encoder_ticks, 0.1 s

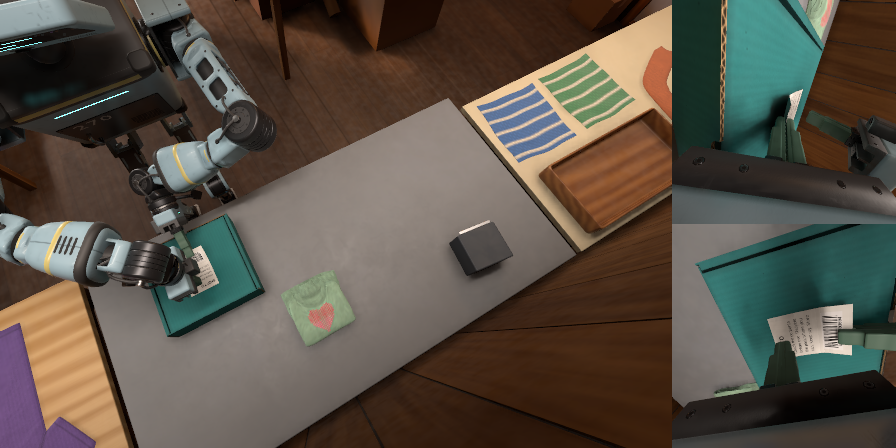R joints 129 2 -107 59 107 -76 -35, 610 10 118, 4 6 -100, -100 2 -4, 0. L joints 121 12 -115 119 20 -95 29, 522 17 96, 89 -2 -46, 46 1 89, 0. Torso joints 370. Base. Camera 895 232 956, -28 18 -94, 48 88 2
3518,2067,825,2719,3268,1179,1655,0,3420,2188,735,3404,2274,972,2376,0,370,0,0,2048

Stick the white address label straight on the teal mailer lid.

3513,2067,824,2719,3265,1183,1656,2,3420,2188,735,3403,2274,972,2376,5,370,0,0,2048
